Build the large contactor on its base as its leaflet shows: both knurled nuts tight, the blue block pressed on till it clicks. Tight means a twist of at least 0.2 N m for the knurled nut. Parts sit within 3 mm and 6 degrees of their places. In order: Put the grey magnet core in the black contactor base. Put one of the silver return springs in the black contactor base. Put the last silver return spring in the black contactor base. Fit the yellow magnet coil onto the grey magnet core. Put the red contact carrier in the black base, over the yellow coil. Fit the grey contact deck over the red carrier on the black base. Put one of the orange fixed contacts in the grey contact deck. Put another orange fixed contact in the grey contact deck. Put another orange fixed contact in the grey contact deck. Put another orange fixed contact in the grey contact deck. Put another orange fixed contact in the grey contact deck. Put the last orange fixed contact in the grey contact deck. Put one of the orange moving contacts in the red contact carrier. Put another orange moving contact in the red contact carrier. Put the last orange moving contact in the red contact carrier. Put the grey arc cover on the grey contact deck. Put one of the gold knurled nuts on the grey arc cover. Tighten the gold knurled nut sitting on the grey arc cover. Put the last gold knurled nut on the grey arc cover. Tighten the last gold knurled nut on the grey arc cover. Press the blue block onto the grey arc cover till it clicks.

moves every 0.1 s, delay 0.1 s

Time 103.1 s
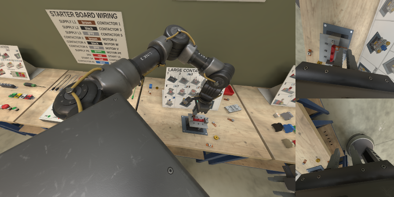C551 R623626245500600500476500403030e638527194 L574636332500600499513501599012e525542356 E551551

hold
hold
L501504500500499500500
L501508500
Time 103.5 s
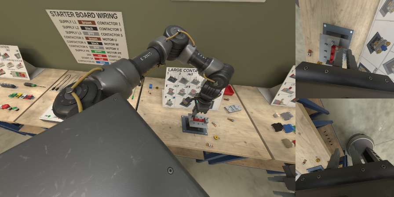C551 R623626245500600500476500403030e638527194 L574637332500600500512500599012e525542357 E551551

L501510499
L500509500501500499500
L500506500
L500502500500500500500
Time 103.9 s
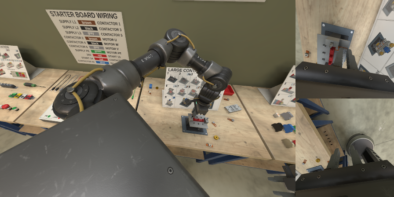C551 R623626245500600500476500403030e638527194 L575640332500600500512500599012e525545356 E551551

hold
hold
L500501499500500500518
hold
hold
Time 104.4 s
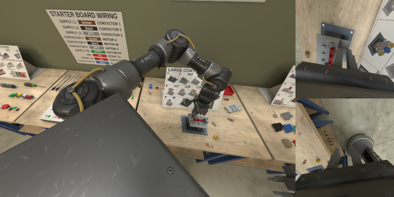C551 R623626245500600500476500403030e638527194 L575640332500600500512500599014e526545356 E551551

L500500500
L500497501
L499488501
L497477501e495481503
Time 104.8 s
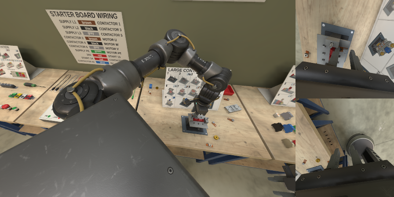C551 R623626245500600500476500403030e638527194 L575640332500600500512500599030e526545356 E551551

L487470505500501500500e486474509
L476469511500503500500
L464474516500504500500
L458480520500504500500
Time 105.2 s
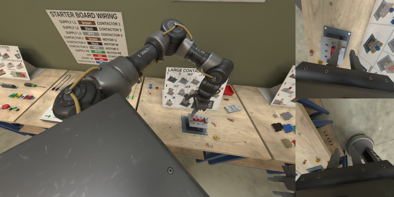C551 R623626245500600500476500403030e638527194 L570630334500600500514500599030e520536360 E551551

L454484522500504500500e457481522
L454486522500504501500e457477518
L455488520499504501500e456482516
L458490518499504501500
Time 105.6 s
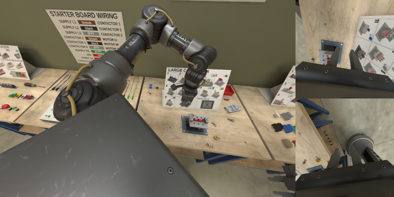C551 R623626245500600500476500403030e638527194 L552622342501600500520499598030e503528368 E551551

L468496514500504500500
L479503510
L490504506
hold
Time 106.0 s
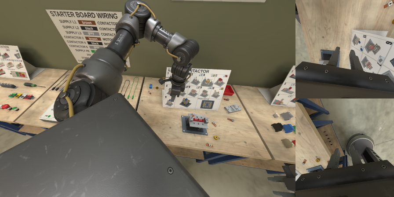C551 R623626245500600500476500403030e639527194 L538621349501600500524500597030e488527374 E551551

L500500499
hold
hold
hold
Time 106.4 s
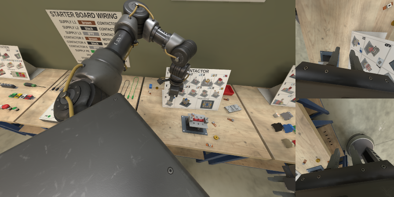C551 R623626245500600500476500403030e638527194 L537621349500600500524500597030e487527374 E551551

hold
L500500501
hold
hold
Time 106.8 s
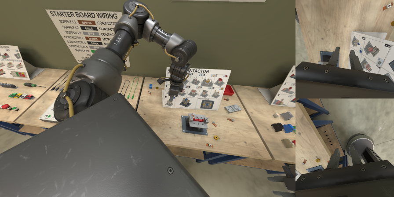C551 R623626245500600500476500403030e638527194 L537621349500600500524500597030e487527374 E551551

hold
B500500496
B500500486
B500500471
R501500498 L502499498 B500500456
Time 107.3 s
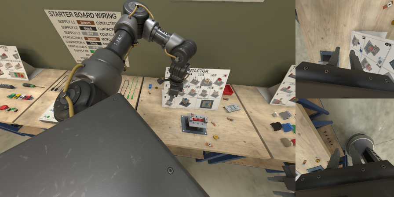C551 R623626245500600500476500403030e638527191 L537621349501600500524500597030e490527373 E551551

B500500443
R501500497 L502499498 B500500434
L501500499 B500500428
B500500426
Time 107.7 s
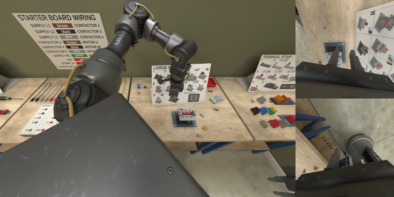C551 R623626245500600500476500403030e638527193 L537621349500600500524500597030e487527374 E551551

L500500500500501500500 B500500427
B500500432
B500500441
L499500500 B500500452
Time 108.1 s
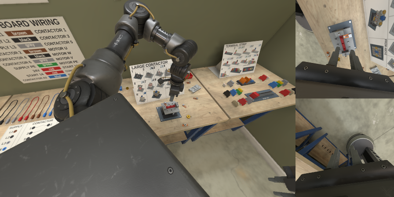C551 R623626245500600500476500403030e638527191 L538621349500600500525500597030e490527374 E551551

R499500501 L498500501 B500500464
B500500480
R499500502 L498500501
L497500501500499500500
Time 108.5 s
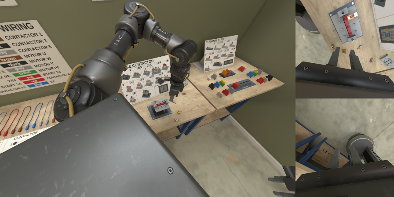C551 R623626245500600500476500403030e638527194 L537621349500600500525500597030e487527374 E551551

R499499502 L498500501
hold
hold
hold
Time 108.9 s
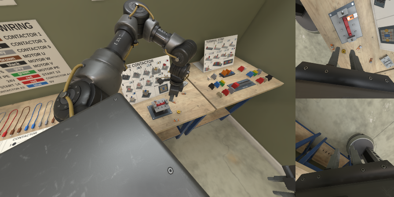C551 R623626245500600500476500403030e639527194 L537621349500600500524500597030e488527374 E551551

hold
hold
L501499503500506500496
L503500505500513500500
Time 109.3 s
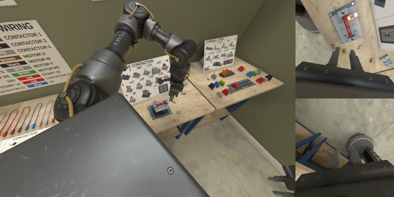C551 R623626245500600500476500403030e638527194 L537621349500600500524500597030e487527374 E551551

L506504509500522500500
L508510512500529500500
L509515514500533500500
L509518514500534500500e508506499
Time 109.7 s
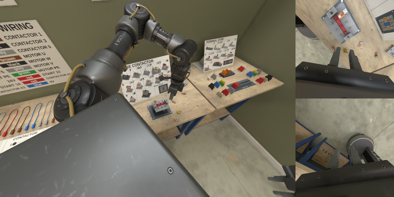C551 R623626245500600500476500403030e638527194 L540623353500600500556500583026e489529374 E551551

L509518514500534500500
L509518514500534500500
L508518513500534499500
L509519514500534499500
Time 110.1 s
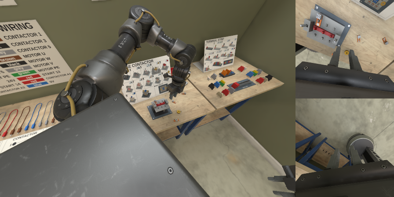C551 R623626245500600500476500403030e638527194 L543631359500600499588501548026e492533374 E551551

L508519514501534500500
L509520514501535500500
L509520514500535500500e509517499
L509521514500534499500e508517499
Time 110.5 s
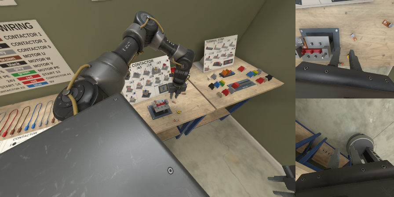C551 R623626245500600500476500403030e638527194 L547639365500600500600500500026e497538373 E551551

L508521514500533499500e507516499
L508521513500532499500e508517498
L506520510500526500500e508515498
L505517507501518500500e507513498
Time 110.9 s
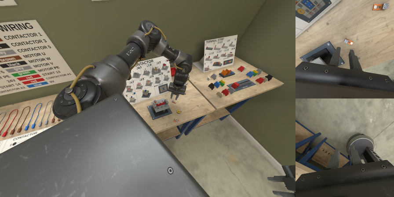C551 R623626245500600500476500403030e638527194 L550647370500600499592500460026e499543372 E551551

L503510504501510500500e505507498
hold
hold
hold
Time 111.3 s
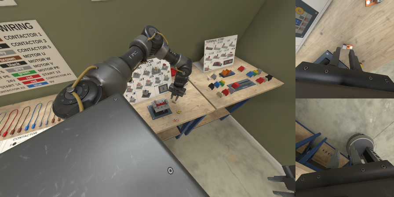C551 R623626245500600500476500403030e638527194 L551652372500600500583500445026e501546372 E551551

hold
hold
L500509501
L500517501
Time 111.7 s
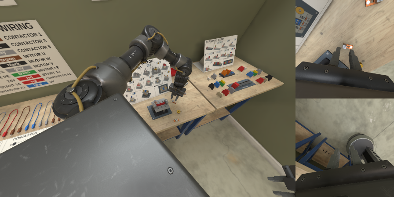C551 R623626245500600500476500403030e638527194 L551653372500600500583500445026e501547372 E551551

L499519501
L500514501
L500508500
hold
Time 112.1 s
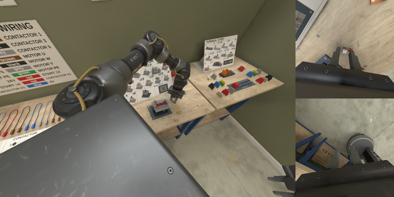C551 R623626245500600500476500403030e638527194 L551659372500600500583500445026e502551371 E551551

hold
hold
hold
L500499500500500499483
hold
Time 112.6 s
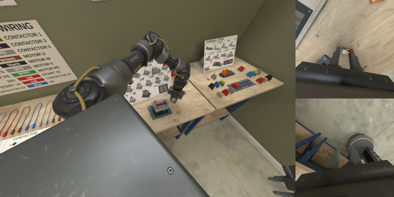C551 R623626245500600500476500403030e638527194 L551659372500600500583500445026e503552371 E551551

hold
hold
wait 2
L500498500
L500487500
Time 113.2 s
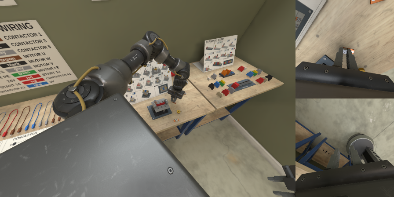C551 R623626245500600500476500403030e638527194 L551659372501600500583500445012e502551371 E551551

L499474500
L497460499
L494451498500502501500e488465503
L486448495500508501500e480461504
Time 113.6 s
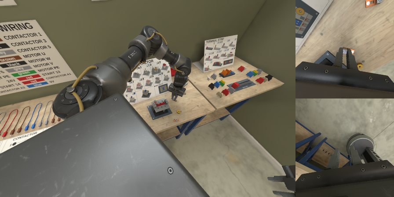C551 R623626245500600500476500403030e638527194 L551647372501600500583499445012e498541373 E551551

L477454491500513501500e475464504
L465463488500518500500e463472507
L458472486499523500500e456484509
L452483485499526501500e453496510
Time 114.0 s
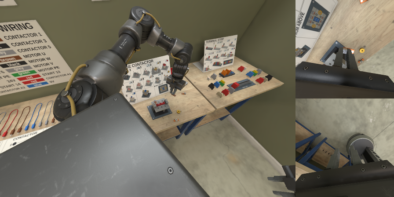C551 R623626245500600500476500403030e638527194 L540629368501600501570500429012e483530376 E551551

L452494484499526501500e459501507
L458509486500522501500e467507506
L469521489500517500500e480513504
L482528493500510501500e490521505
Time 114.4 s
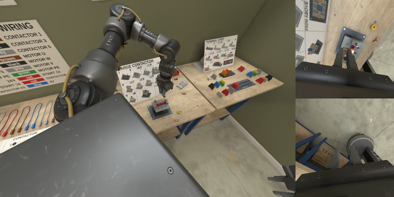C551 R623626245500600500476500403030e639527194 L522628362500600500542500409012e470532378 E551551

L493525497500505500500e495523504
L498515500e498516502
L499506500
hold
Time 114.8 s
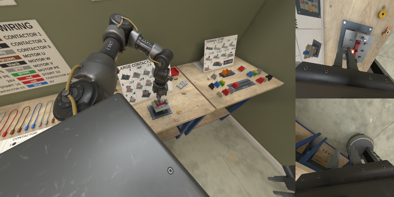C551 R623626245500600500476500403030e638527194 L518636360500600500536500407012e468538379 E551551

L500499499
hold
hold
hold
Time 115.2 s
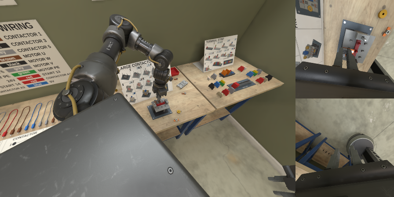C551 R623626245500600500476500403030e638527194 L519636361500600500536500407012e468538379 E551551

L501500500
hold
hold
hold
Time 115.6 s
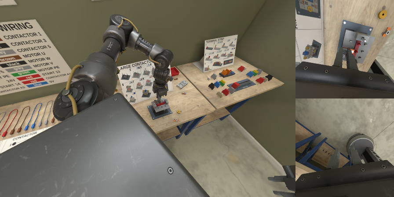C551 R623626245500600500476500403030e638527194 L519636361500600500536500407012e469538379 E551551

L500504500
L500507500499500500500
L500510500
L500509500
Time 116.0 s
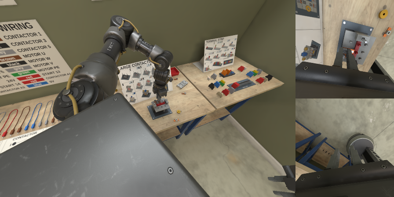C551 R623626245500600500476500403030e638527194 L519639361500600500536500407012e469540379 E551551

L500506499
hold
hold
L500502499
L500504500
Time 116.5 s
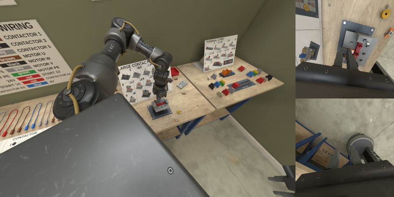C551 R623626245500600500476500403030e638527194 L519640361500600500536500407012e469541379 E551551

hold
hold
hold
L500503499500500501510
L500503499500500500505
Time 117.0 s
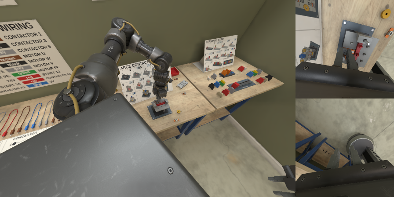C551 R623626245500600500476500403030e638527194 L519641361500600499536499407012e469541379 E551551

hold
hold
L500496499
L500484499
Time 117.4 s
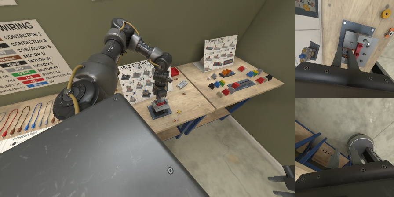C551 R623626245500600500476500403030e638527194 L519641361500600500536499407017e469541379 E551551

L498473505500499499500
L493467513499496496500
L488466522499494493500
L484464532499492490500
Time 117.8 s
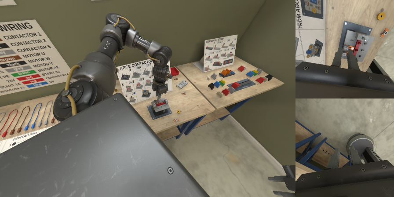C551 R623626245500600500476500403030e638527194 L517630364504600499539497408017e457536379 E551551

L481463538499491488500e437495491
L481463539500490487500
L481463539500490487500
L482463538501491488500
